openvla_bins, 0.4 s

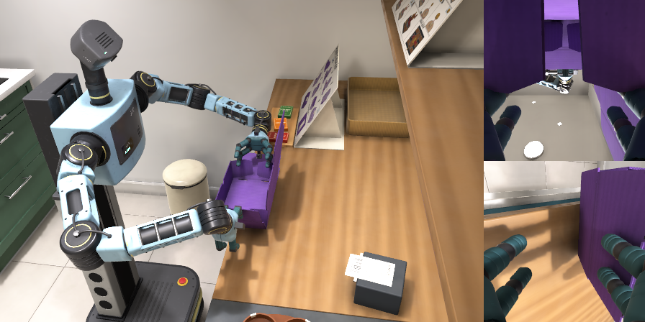R -28 195 1257, 17 28 94, 12 -96 27, 68, tips 18 -42 131, 19 42 131, -19 42 131, -19 -42 131. L 36 -4 1528, -19 65 -73, 98 6 -21, 85, tips 18 52 132, 19 -50 132, -19 -53 132, -19 53 132. Base. Camera 1838, -6 -82 -58

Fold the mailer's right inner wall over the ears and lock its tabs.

138 88 164 101 126 134 155 128 128 128 128 128 128 128 128 128 128 128 128 128 128 128 128 128 128 206 128 128 128 128 128 128 128 128 128 128 128 128 128 128 128
